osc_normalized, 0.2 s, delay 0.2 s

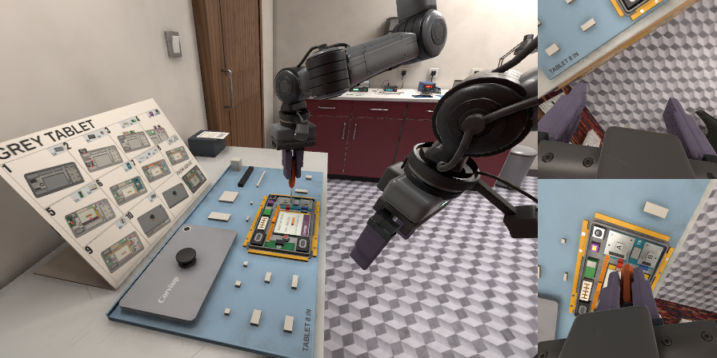R 243 -59 113, 0 0 -100, -94 -35 0, 16. L 109 214 138, 18 -21 -96, -77 -64 0, 94. Base. Camera 254 511 395, 7 -88 -47, -100 -8 -1

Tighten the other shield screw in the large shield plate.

[0.000, 0.003, 0.000, -0.002, 0.012, -0.006, 0.70, 0.000, 0.000, 0.000, 0.000, 0.000, 0.000, -0.99, 0.000, 0.000, 0.000]
